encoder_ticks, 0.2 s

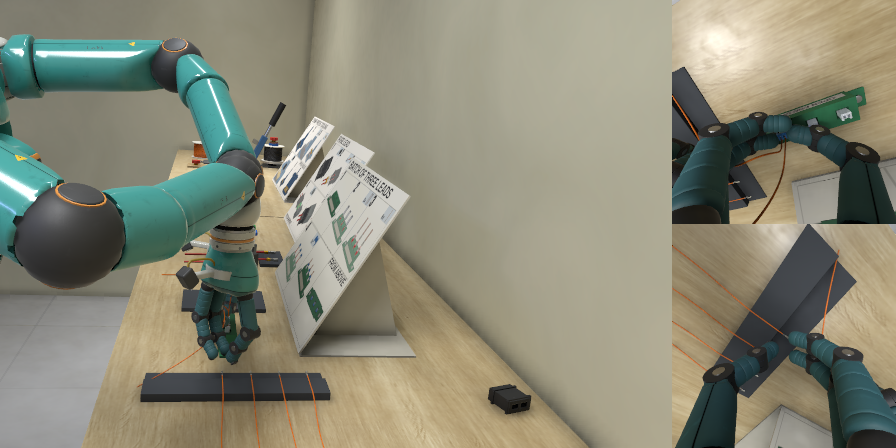R joints 71 49 -55 103 72 -95 -67, 468 -154 50, 0 0 -100, -65 76 0, 10, tips 0 -14 145, 12 13 146, -12 13 146. L joints 114 25 -108 82 111 -58 -44, 464 -31 42, -6 -3 -100, 42 90 -6, 1, tips 0 11 130, 12 -1 127, -12 -12 132. Torso joints 451. Base. Camera 421 -1020 435, 21 95 -22, 98 -19 9
2860,2611,1420,3215,2869,971,1282,10,0,-14,145,12,13,146,-12,13,146,3346,2337,816,2977,3312,1386,1543,1,0,11,130,12,-1,127,-12,-12,132,451,0,0,2048

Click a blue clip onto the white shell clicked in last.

2860,2611,1420,3215,2869,971,1282,10,0,-14,145,12,12,146,-12,13,146,3341,2334,821,2961,3320,1374,1529,0,0,5,126,12,-1,127,-12,-1,126,451,0,0,2048
